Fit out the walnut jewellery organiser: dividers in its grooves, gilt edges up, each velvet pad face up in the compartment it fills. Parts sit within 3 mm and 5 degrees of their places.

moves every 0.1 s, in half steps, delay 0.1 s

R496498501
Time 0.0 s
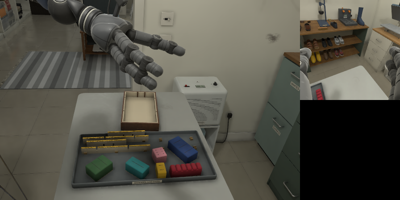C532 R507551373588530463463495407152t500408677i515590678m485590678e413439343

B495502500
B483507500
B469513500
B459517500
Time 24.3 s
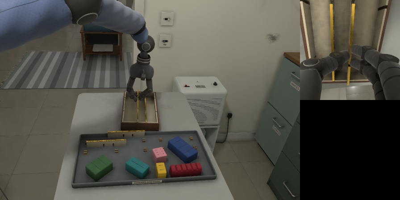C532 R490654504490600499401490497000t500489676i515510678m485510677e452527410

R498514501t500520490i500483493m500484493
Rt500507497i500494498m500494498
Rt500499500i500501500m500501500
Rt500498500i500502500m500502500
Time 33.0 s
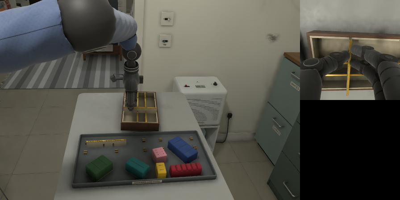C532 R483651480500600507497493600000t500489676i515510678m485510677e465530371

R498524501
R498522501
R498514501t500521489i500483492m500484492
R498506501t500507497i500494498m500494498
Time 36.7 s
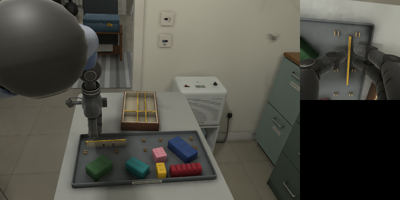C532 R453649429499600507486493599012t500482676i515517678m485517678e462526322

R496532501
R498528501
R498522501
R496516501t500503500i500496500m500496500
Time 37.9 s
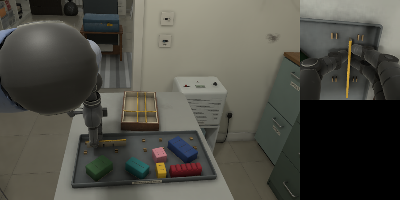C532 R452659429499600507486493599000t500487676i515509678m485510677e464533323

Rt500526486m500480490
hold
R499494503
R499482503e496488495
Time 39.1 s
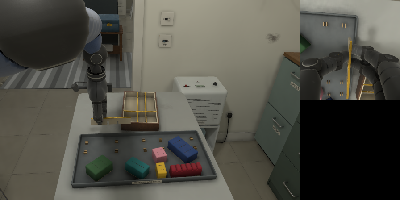C532 R457638441499600507488493599000t500488675i515509677m485510677e461519332

R540498617e508510609
R540498617501504497500e504512610
R540496617501506497500e499512612
R540498617502506499500e494516611
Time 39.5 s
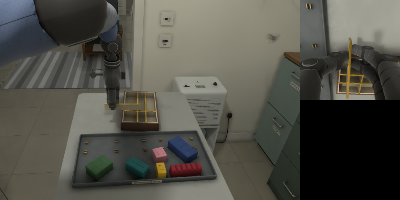C532 R466638467498600506491493599000t500488675i515509677m485510677e463520357

R540498617502506499500e491518613
R542500617501506497500e485520616
R540502615501504497500e479522616
R534522598501504497500
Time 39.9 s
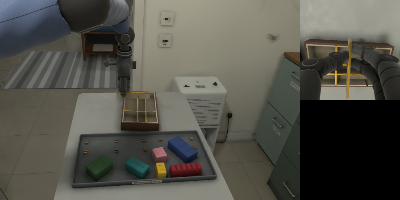C532 R476638492498600506496494600000t500488675i515509677m485510677e460523382

R527540575
R517544545
R507534521
R502518506
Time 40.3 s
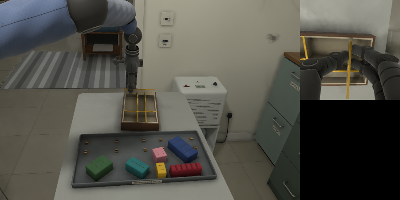C532 R482645509498600506498494600000t500488675i515509677m485510677e457530400

hold
hold
hold
R499504503
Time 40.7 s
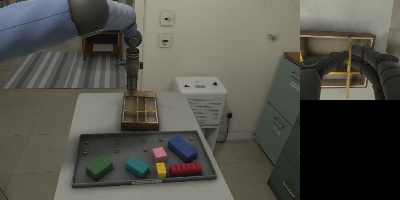C532 R482648509499600507497493600000t500488675i515509677m485510677e457532401

R499510503
R498512501
R498510501
R498508501
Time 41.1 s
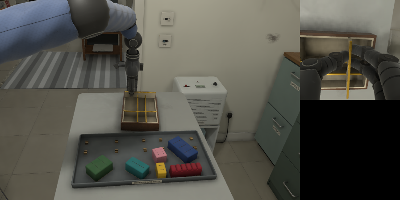C532 R482650510499600507497493600000t500488675i515509677m485510677e457533401

R496508501
hold
hold
hold
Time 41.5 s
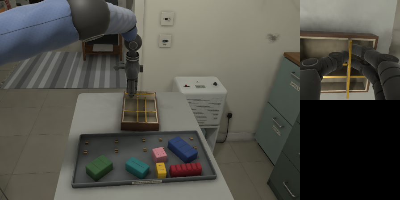C532 R482652510499600507497493600000t500488675i515509677m485510677e458534401

R498502501
R498510501
R498518501
R498522501
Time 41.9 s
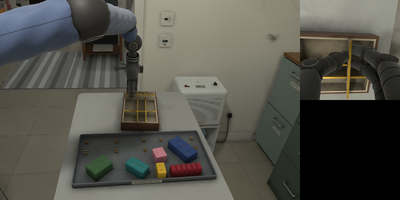C532 R482654509499600507498493600000t500488675i515509677m485510677e458536401

R496520501
R496514501t500519491i500484492m500485493e499510509
R498506501t500507497i500494498m500495498
R498500501t500499500i500501500m500501500
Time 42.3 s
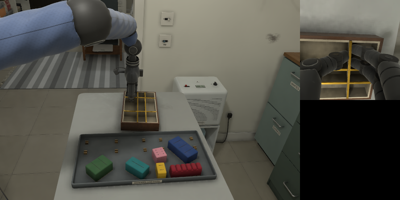C532 R482658509499600507498493600000t500488675i515509677m485510677e458538402

Rt500498500i500502500m500502500
Rt500497500i500503500m500503500
hold
Ri500502500
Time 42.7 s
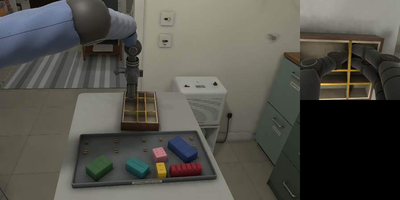C532 R482658509499600507498493600005t500485675i515512678m485513677e458537402

Ri500504500m500503500
Rt500499500
Rt500498501m500503501
Rt500498501
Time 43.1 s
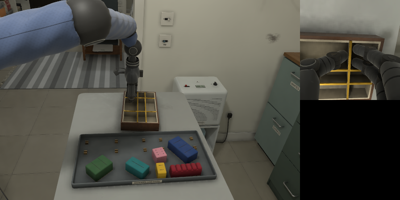C532 R482658509499600507498493600009t500484675i515515678m485515677e458537402

Ri500501500
hold
R496496501
R496484501t500499500
R498468501
R499444498
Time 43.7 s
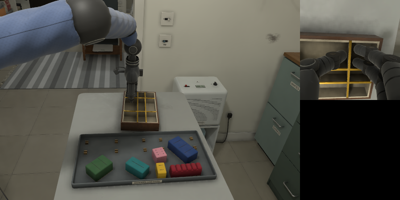C532 R482656509499600507498493600012t500482676i515517678m485517678e458537401

R500424494t500496500i500504500m500505500
R511422469t500487500i500513500m500513500e496452476
R524438439498498501500t500486500i500514500m500514500
R538464412498496501500
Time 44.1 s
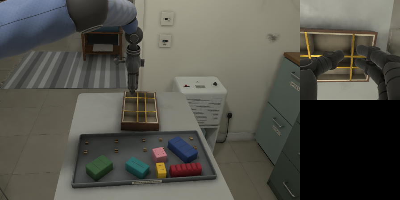C532 R484642505499600507497493600028t500474676i515524678m485524678e457528397

R545488399498496501500t500496500
R547498394498496501500e518492420
R545498393496496499500
R544496395496496499500
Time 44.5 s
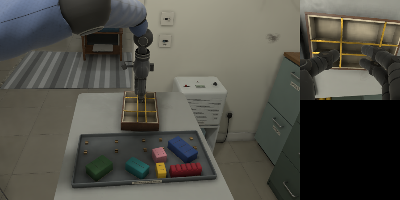C532 R495639483499600506494494600042t500467676i515531678m485531678e461523379

R544496395497496499500e509496425
R545496393498496501500e505494427
R545496393496496501500e504496429
R545498395496496499500e503498432
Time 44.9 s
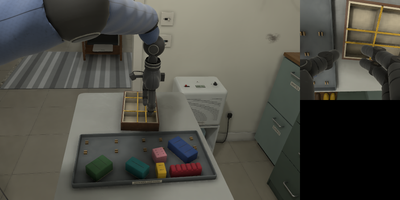C532 R505639460499600504491496600042t500467676i515532678m485532678e463521361

R546498397497496499500e501500432
R545496395497496499500e498500435
R545496395496496499500e495496439
R545496395496496499500
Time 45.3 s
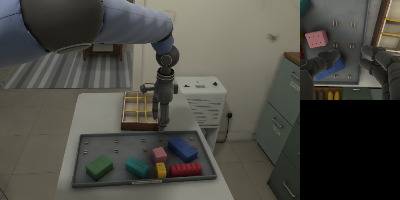C532 R515639437499600503488497599042t500467676i515532678m485532678e463520345

R545496395497496499500
R545496393497496499500
R544498395497496499500e493500452
R540512409497496499500
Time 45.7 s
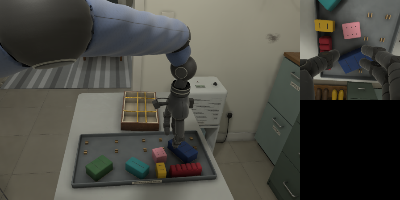C532 R526639413500600502485498599042t500467676i515532678m485532678e461520330

R531526427
R519530454497500499500
R509524476497500499500
R502512493
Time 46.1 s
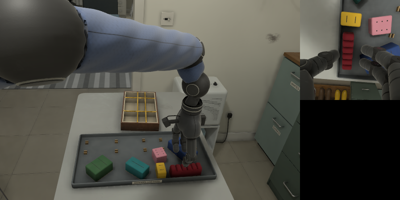C532 R532644400500600501483499599042t500467676i515532678m485532678e460522323

hold
hold
hold
hold
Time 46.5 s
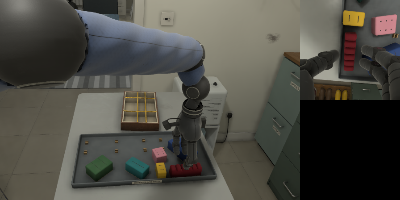C532 R532646399500600500483500599042t500467676i515532678m485532678e461523322

R498508501
R498520501
R498530501
R498532501
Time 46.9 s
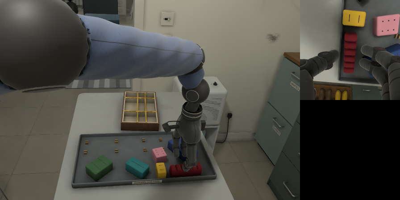C532 R532650399500600500483500599042t500467676i515532678m485532678e462525323

R496530501
R496522501t500504500i500496500m500495500
R496512501t500505500i500495500
R498504501m500494500
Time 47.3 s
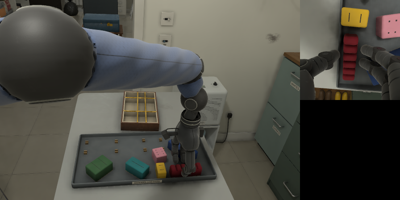C532 R532655399500600500483500599038t500469676i515530678m485529678e463528323

R498500501t500505500i500495500m500494500
Rt500505500i500495500m500494500
Ri500495500m500494500
Rt500499500i500495500m500500499
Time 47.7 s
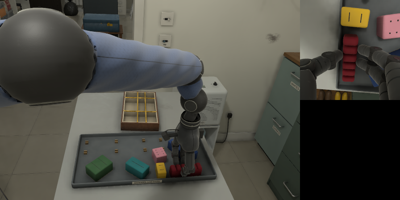C532 R532656399500600500483500599027t500474677i515524678m485523679e463529322

Rt500503499i500498500m500497499
Rt500508497i500496498m500494497
Rt500513496i500494497m500490497
Rt500513496i500493497
R497494503t500512496
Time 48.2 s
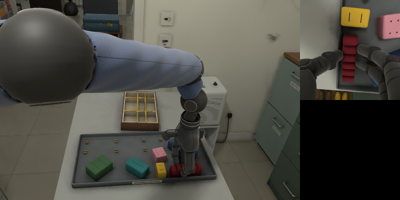C532 R532656399500600500483500599025t500475676i515523678m485523678e463529322

R497482503
R498464501
R498436501i500492497
R494416506500496500500
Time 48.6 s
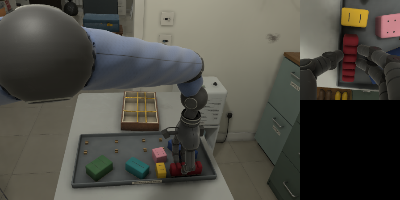C532 R532653399500600500483500599025t500475676i515523678m485523678e462527322

R485414532500486500500
R474430561498474501500
R462458590498462501500
R456484609498452501500e505480578
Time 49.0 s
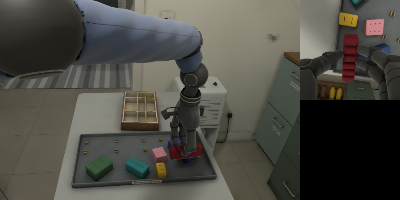C532 R530636405500600500473500596025t500475676i515523677m485523678e460519325

R452496617500448500500e505484587
R453496619501446502500e504488589
R452498617501446502500e502494590
R452498617500448500500e500494595
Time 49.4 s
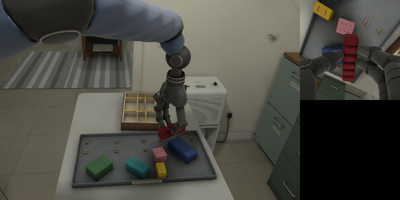C532 R520635429500600500440500580025t500475676i515523677m485523678e460514342

R451496615500448500500e497496594
R452496617502448499500e493494595
R450498617502448499500
R450496617500448500500
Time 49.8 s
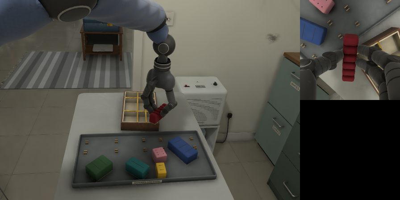C532 R509635457500600499411500546025t500475676i515523677m485523678e458510368

R452496617500448500500
R453500614500448500500e475500605
R458510602500456500500e475506597
R462518584500468500500e482516580
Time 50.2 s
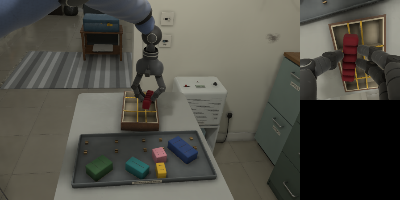C532 R500635479499600499401500513025t500475676i515523677m485523678e454510385

R476524554502482499500e495526550
R488524529502492499500e500524527
R497514509
hold
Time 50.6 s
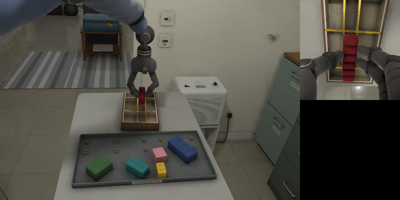C532 R495640491499600499400499497025t500475676i515523677m485523678e451512397

hold
R496506499502500499500
R497516499
R499524498
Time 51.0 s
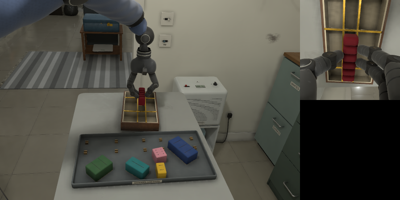C532 R495641492500600499400500497025t500475676i515523677m485523678e452513397

R498526501
R497530503
R496532501
R498528501
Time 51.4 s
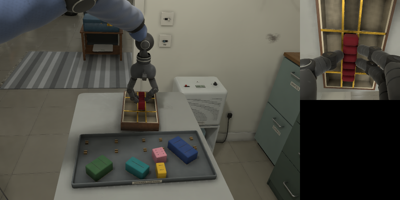C532 R495649492499600500400499497025t500475676i515523677m485523678e454518397

R498520501t500508497i500494498m500493498
R498510501t500503499i500498499m500497499
Rt500499500i500501500m500501500
Rt500498500i500502500m500502500
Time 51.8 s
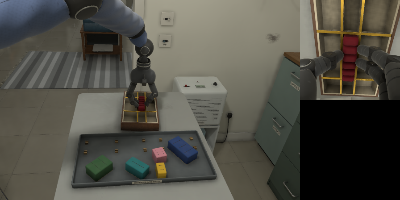C532 R495653491499600500400499497026t500475676i515523677m485523678e454521397

Rt500497500i500503500m500503500
Rt500497500i500503500m500503500
Rm500504500
Ri500502500
